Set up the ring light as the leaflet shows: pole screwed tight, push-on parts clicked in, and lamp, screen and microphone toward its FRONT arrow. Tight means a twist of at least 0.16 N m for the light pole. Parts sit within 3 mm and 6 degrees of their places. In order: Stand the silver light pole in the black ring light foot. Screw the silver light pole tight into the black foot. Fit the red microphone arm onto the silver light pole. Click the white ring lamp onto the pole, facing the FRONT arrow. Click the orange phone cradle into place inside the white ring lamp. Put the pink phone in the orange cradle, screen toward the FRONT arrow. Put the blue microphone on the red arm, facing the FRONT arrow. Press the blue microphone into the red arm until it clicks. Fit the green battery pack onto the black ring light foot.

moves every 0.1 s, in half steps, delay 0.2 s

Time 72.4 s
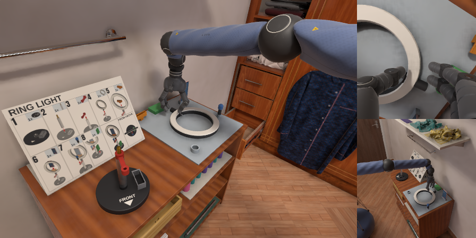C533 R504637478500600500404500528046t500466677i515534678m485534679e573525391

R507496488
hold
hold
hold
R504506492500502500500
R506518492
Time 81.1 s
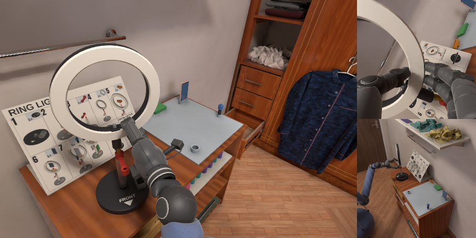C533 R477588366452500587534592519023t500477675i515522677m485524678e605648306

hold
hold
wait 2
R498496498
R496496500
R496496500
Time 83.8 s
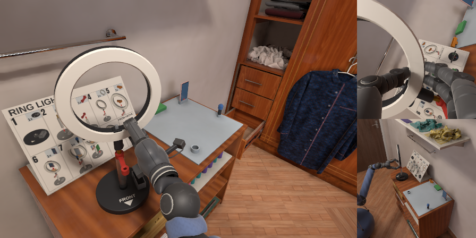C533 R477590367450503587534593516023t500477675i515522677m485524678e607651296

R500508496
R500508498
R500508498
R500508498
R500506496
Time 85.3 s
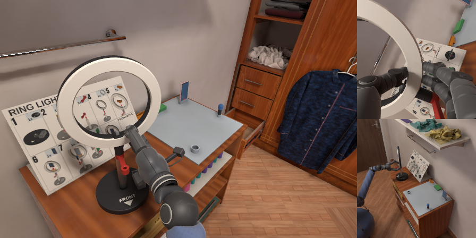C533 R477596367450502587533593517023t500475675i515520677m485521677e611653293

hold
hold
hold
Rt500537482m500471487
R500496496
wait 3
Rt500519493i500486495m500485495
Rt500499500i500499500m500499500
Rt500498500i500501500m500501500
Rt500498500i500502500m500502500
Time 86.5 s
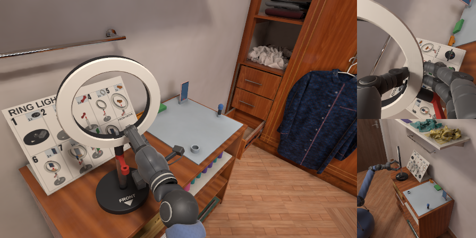C533 R477595367450503587534593517024t500475675i515521677m485523678e610653292

Rt500497500i500503500m500503500
Rt500494500i500508500m500507500
Rt500494501i500508501m500507500
Rt500497501m500505500
hold
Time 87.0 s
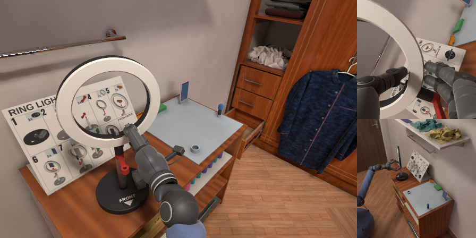C533 R477595367450503587534593516037t500469676i515527677m485529678e610653292

hold
Ri500501500
Rt500499500
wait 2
R507498484e505498516
R516498469e511502511
R527494449e517508481
R536488434e518510465
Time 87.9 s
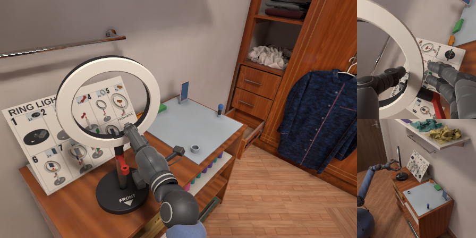C533 R478595365450503587534593517043t500466676i515532678m485532678e611653294

R537468440e505502484
R533452456e489496511
R524452473e481492519
R515464485e479492525
R506478492e485492521
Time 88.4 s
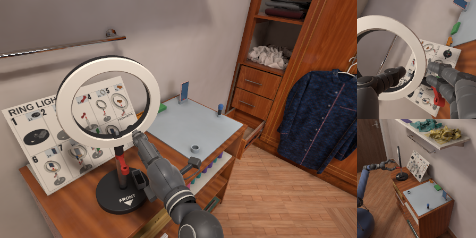C533 R487588352450503586533593517043t500466676i515532678m485532678e612653291

R500490496
hold
hold
hold
R500492498
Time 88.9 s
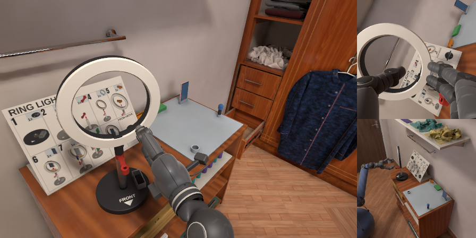C533 R489585351450503587534593516043t500466676i515532678m485532678e610652294

R500484498e500488502
R500476496e502476502
R500466496e502466502
R500460498e500462502
R500452498e496458500
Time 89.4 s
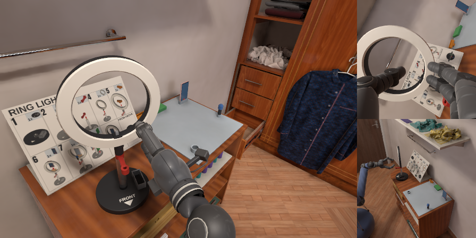C533 R489580351450503587534593516043t500466676i515532678m485532678e610648294

R500448496e494456498
R500450496e496456500
R498452498e496456502
R498454498e498458502
R500458496e502458502
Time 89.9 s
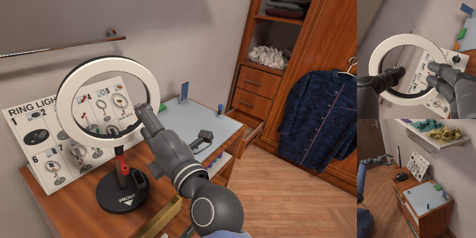C533 R489567351450503587534593516043t500466676i515532678m485532678e609636293

R500458496e502458502
R500456496e500458502
R500456498e500458502
R500456498e500458500
R500458496e500458502
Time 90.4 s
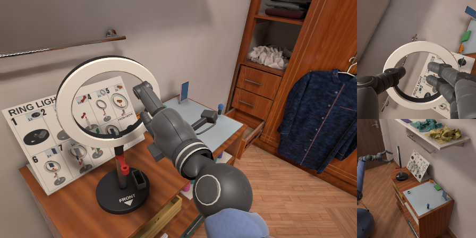C533 R489556351450503587534593516043t500466676i515532678m485532678e609625293

R500456496e498458502
R500456498e500458502
R498454498e500458502
R498458496e502458502
R500458496e502458502
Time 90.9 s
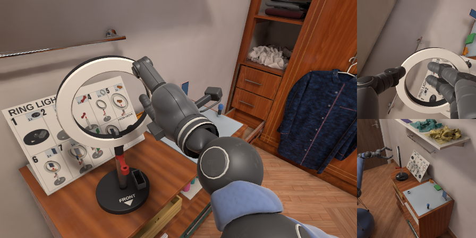C533 R489545351450503587534593516043t500466676i515532678m485532678e609614293

R500456496e502458502
R500454496e498456502
R500456496e500458502
R500456496e500458502
R500454498e500458502
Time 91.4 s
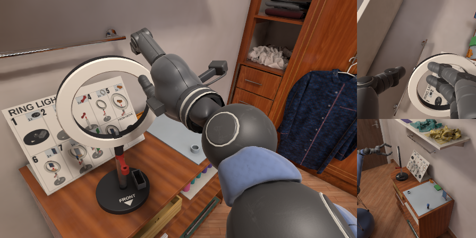C533 R489534351450503587534593516043t500466676i515532678m485532678e609602293

R500456498e500458502
R500458496e500458502
R498460496e502458502
R498464496e506458504
R500474496e508466504
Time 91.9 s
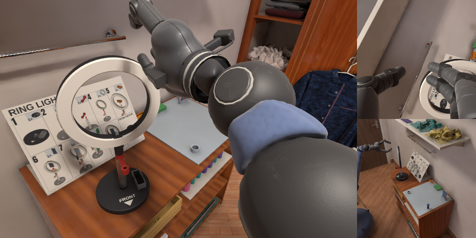C533 R489523351450503587534593516043t500466676i515532678m485532678e609593293

R500484496e504482504
R500492498
hold
hold
hold
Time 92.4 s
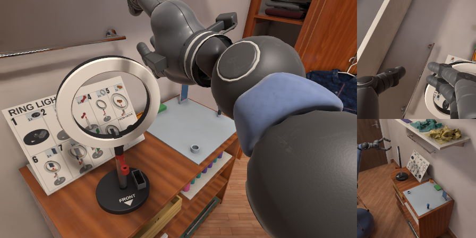C533 R489519351450503587534593516043t500466676i515532678m485532678e610586294

hold
Re497494526
Re493490546
hold
hold
hold
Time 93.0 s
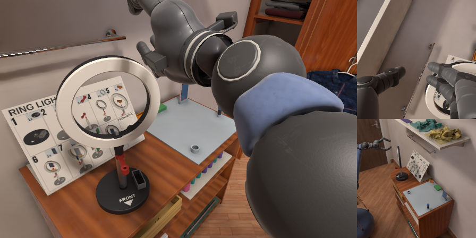C533 R489519351450502587533593517043t500466676i515532678m485532678e610585299

R500496494
B500497502
B501491505
B502484510
B503477515
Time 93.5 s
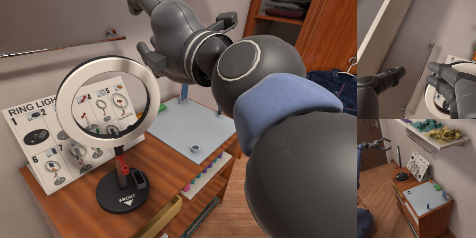C533 R488519350450503586534593517043t500466676i515532678m485532678e610585300

B504470519
B505464523
B506458527
B507453531
B507449533
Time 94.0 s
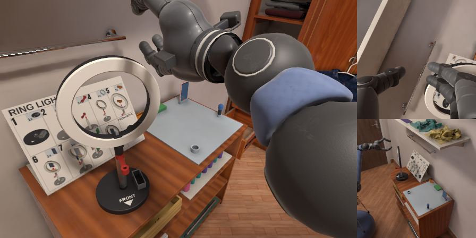C533 R490519353444503583532593519043t500466676i515532678m485532678e615585313

B508445535
B509442537
B509439539
B509438540
B509438540
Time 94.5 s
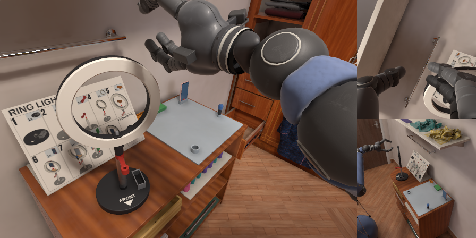C533 R492519358434503575530593523043t500466676i515532678m485532678e622585335

B509439539
B509441538
B509443537
B508446535
B507450532
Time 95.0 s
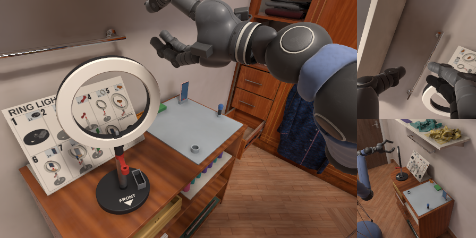C533 R494519365423503564526593527043t500466676i515532678m485532678e626585360

B507454529
B506460526
B504466522
B503472518
B503479513
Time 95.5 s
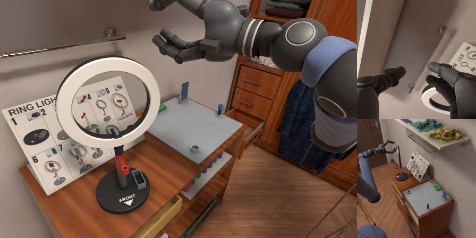C533 R495519369417503555523593530043t500466676i515532678m485532678e626585378

B502487508
B501494504
hold
hold
hold
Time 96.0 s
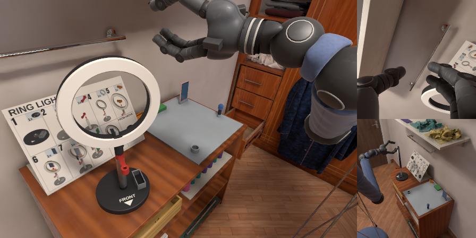C533 R495519371415503552522593530043t500466676i515532678m485532678e626585383

hold
hold
hold
hold
hold
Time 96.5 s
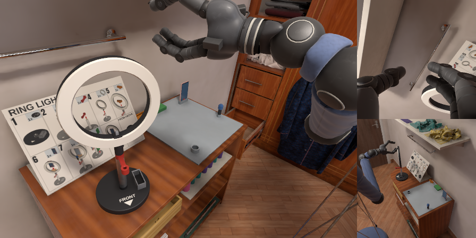C533 R495519371415503552522593530043t500466676i515532678m485532678e626585383

R502504508506498496500t500501500i500499500m500499500e522508503
R501514524514494493500t500509498i500492498m500492498e548516509
R500528542523490489500t500503500i500496500m500496500e573524528
R499542560531486484500t500509498i500492498m500492498e588526545
R496558578540482474500t500521493i500484495m500484495e605526550
